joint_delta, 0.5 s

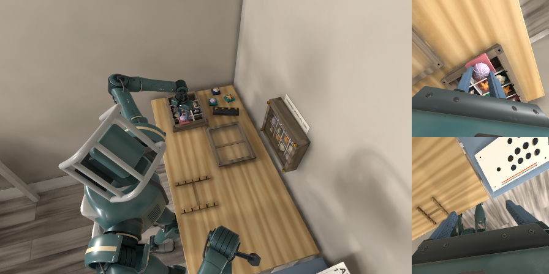R joints 131 53 -102 116 -59 98 -118, 358 -213 321, 0 0 -100, 0 -100 0, 110. L joints 71 127 -90 111 -84 72 -133, 158 591 102, 0 0 -100, -90 44 0, 35. Torso joints 353. Base. Camera 318 -407 1180, -2 62 -78, 100 4 0

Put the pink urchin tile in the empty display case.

L504521459452511473418491
